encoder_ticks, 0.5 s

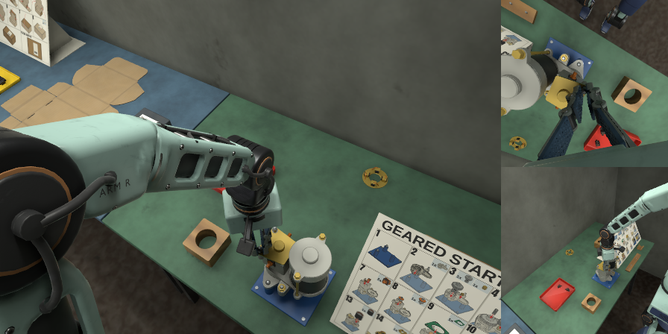R joints -29 16 -20 125 9 40 139, 398 73 1025, -1 0 -100, -70 72 0, 10. Torso joints 442. Base. Camera 163 -159 1719, 45 42 -79, 58 -81 -10
1716,2234,1819,3474,2147,2503,3627,10,442,0,0,2048

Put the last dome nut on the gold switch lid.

1716,2234,1820,3474,2147,2503,3627,25,442,0,0,2048
